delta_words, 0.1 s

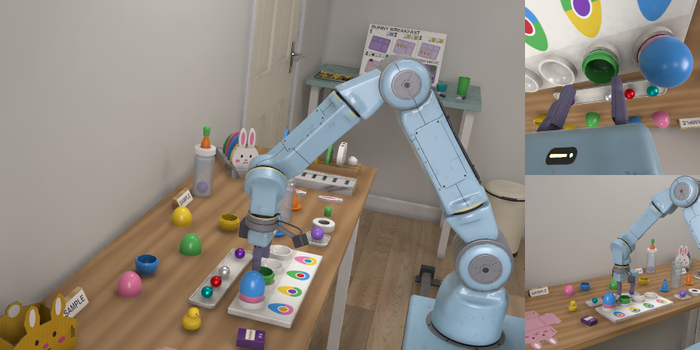R 58 681 1314, 0 100 0, -29 0 -96, 57. Base. Camera 750, 3 34 94, 99 -10 0

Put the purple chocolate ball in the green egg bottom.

R left 16 up 5 away 47 cw 1 close 23 B500500500
